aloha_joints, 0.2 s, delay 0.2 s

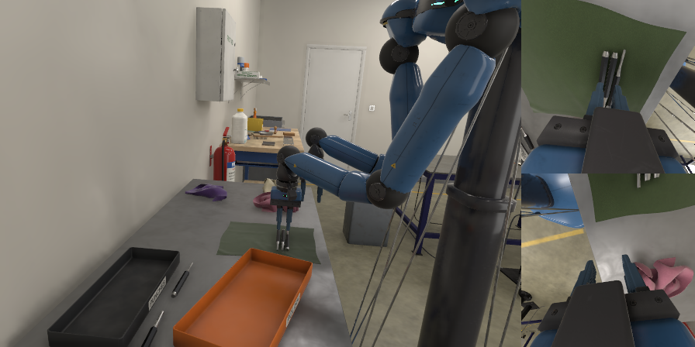R joints 14 -19 129 0 -110 -103, 303 -272 94, 0 0 -100, 100 -2 0, 50. L joints -44 15 85 0 -99 -47, 402 -98 52, 0 0 -100, -100 3 0, 19. Torso joints 785. Base. Camera 442 892 469, 4 -97 -24, -100 -6 5
[-0.774, 0.262, 1.477, -0.003, -1.736, -0.828, 0.20, 0.245, -0.326, 2.245, -0.002, -1.918, -1.794, 0.53, 0.785, 0.000, 0.000, 0.000]

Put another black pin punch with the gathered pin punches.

[-0.688, 0.261, 1.550, -0.003, -1.811, -0.915, 0.27, 0.244, -0.326, 2.244, -0.002, -1.919, -1.793, 0.53, 0.785, 0.000, 0.000, 0.000]
